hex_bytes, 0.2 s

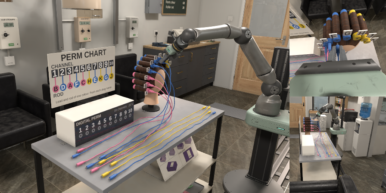R 115 292 1523, -55 71 45, 63 0 77, 11. Base. Camera 1429, 1 32 95, 100 -4 0

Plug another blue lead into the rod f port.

863800867800800800FFF7FF801803
